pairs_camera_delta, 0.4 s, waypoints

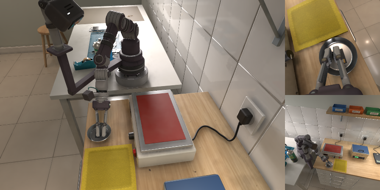R -137 120 622, -1 100 -2, -100 -1 0, 5. Camera 526, 0 -76 -65

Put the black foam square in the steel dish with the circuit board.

position x=+0 y=+2 z=+1 grip=+15
